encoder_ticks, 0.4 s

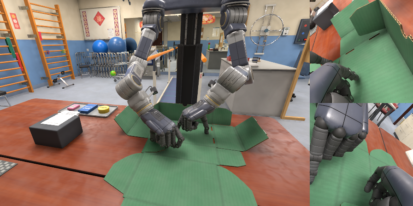R joints 7 47 -33 40 63 -63 -70, 603 -41 724, 3 9 -100, 33 94 10, 29, tips 16 16 107, 16 78 108, 6 43 74, -10 40 66, -21 39 60. L joints 16 32 -40 69 51 -75 -61, 501 41 728, 1 1 -100, -19 98 1, 71, tips 16 11 122, 15 -106 123, 6 -44 74, -10 -40 66, -22 -39 60. Torso joints 536. Base. Camera 1011 24 1052, -90 -22 -38, -24 97 -2
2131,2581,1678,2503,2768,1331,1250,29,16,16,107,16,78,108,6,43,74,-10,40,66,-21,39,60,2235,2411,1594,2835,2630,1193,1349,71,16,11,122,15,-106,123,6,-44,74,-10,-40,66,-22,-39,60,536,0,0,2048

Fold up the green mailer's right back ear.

2162,2590,1677,2554,2758,1277,1274,30,15,16,107,16,78,107,6,44,75,-10,40,66,-21,39,60,2225,2413,1585,2809,2615,1197,1347,56,12,6,123,18,-91,128,6,-44,73,-10,-40,66,-22,-39,60,535,0,0,2048
